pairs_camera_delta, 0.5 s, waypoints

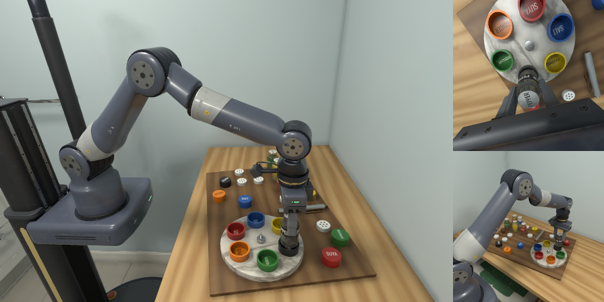R 158 179 629, 7 90 42, 10 -43 90, 43. Base. Camera 556, -6 -90 -43

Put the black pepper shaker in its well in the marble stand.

position x=+1 y=+11 z=+5 rotation rx=+0.0 ry=+0.1 rz=-0.1 grip=-5 | base forward=+0 left=+0 turn_left=+0.0
